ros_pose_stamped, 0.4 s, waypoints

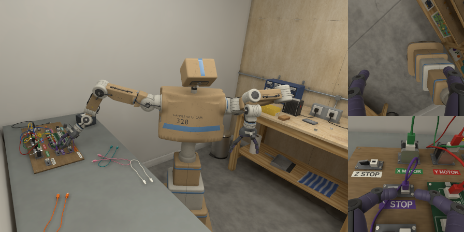R 93 -838 47, 44 -65 -62, -83 -56 1, 25, tips 0 -22 130, 0 20 131. L 313 262 195, 0 0 -100, 0 -100 0, 126, tips 0 75 146, 0 -74 147. Base. Camera 1358 -193 814, -92 5 -38, 3 100 6
right_pose: {position: {x: 0.0929, y: -0.8375, z: 0.0465}, orientation: {x: 0.794, y: -0.421, z: 0.385, w: 0.208}}
right_gripper: {position: 0.0255}
right_thumb: {thumb_x: 0.0000, thumb_y: -0.0216, thumb_z: 0.1299}
right_index: {index_x: 0.0000, index_y: 0.0205, index_z: 0.1305}
left_pose: {position: {x: 0.3131, y: 0.2621, z: 0.1953}, orientation: {x: -1.000, y: -0.001, z: 0.001, w: 0.000}}
left_gripper: {position: 0.1261}
left_thumb: {thumb_x: 0.0000, thumb_y: 0.0746, thumb_z: 0.1460}
left_index: {index_x: 0.0000, index_y: -0.0740, index_z: 0.1466}
base: {forward: 0.0000, left: 0.0000, turn_left: 0.000}

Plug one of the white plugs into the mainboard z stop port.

right_pose: {position: {x: 0.0915, y: -0.8286, z: 0.0766}, orientation: {x: 0.791, y: -0.422, z: 0.391, w: 0.207}}
right_gripper: {position: 0.0259}
right_thumb: {thumb_x: 0.0000, thumb_y: -0.0218, thumb_z: 0.1298}
right_index: {index_x: 0.0000, index_y: 0.0212, index_z: 0.1306}
left_pose: {position: {x: 0.3130, y: 0.2620, z: 0.1958}, orientation: {x: -1.000, y: -0.001, z: 0.001, w: 0.000}}
base: {forward: 0.0001, left: 0.0000, turn_left: -0.001}
